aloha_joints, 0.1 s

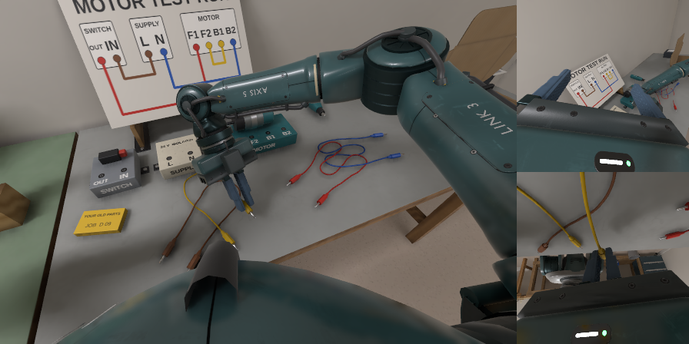R joints 95 4 -108 79 -57 100 41, 359 -20 64, -51 -28 -81, 50 -86 -1, 11. L joints 54 53 21 138 -97 88 3, 354 256 460, 87 -49 -7, -47 -77 -43, 110. Torso joints 368. Base. Head -9 49. Camera 107 -12 444, 65 -10 -75, -15 -99 0
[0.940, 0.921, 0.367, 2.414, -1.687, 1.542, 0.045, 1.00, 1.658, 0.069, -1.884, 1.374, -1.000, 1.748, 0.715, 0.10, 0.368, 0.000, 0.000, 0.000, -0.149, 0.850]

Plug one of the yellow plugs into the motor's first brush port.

[0.940, 0.921, 0.367, 2.415, -1.687, 1.542, 0.046, 1.00, 1.756, 0.083, -1.797, 1.414, -0.964, 1.760, 0.744, 0.00, 0.368, 0.000, 0.000, 0.000, -0.148, 0.850]
